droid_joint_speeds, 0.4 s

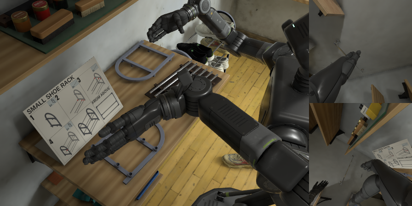R joints 52 45 -16 108 -78 60 -100, 457 -133 545, -16 99 0, 96 16 -21, 96, tips 15 -12 123, 21 106 124, 4 106 125, -13 107 122, -28 104 102. L joints 4 134 22 123 -123 73 19, 455 383 673, 100 0 4, -1 -96 30, 30, tips 55 -104 75, 27 -144 96, 5 -154 102, -18 -145 98, -39 -120 89. Torso joints 381. Base. Camera 195 765 1170, 22 -65 -73, -95 -32 0

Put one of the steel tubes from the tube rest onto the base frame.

[0.00, 0.00, 0.00, 0.00, 0.00, 0.00, 0.00, 0.00, 0.000, 0.000, 0.000, 0.000, 0.000, 0.000, 0.000, 0.000, 0.000, 0.000, 0.000, 0.000, 0.000, 0.000, 0.000, 0.16, -0.25, -0.19, -0.06, 0.38, -0.31, 0.08, 0.69, 0.000, 0.000, 0.000, 0.000, 0.000, 0.000, 0.000, 0.000, 0.000, 0.000, 0.000, 0.000, 0.000, 0.000, 0.000, 0.000, 0.000, 0.000, 0.000]
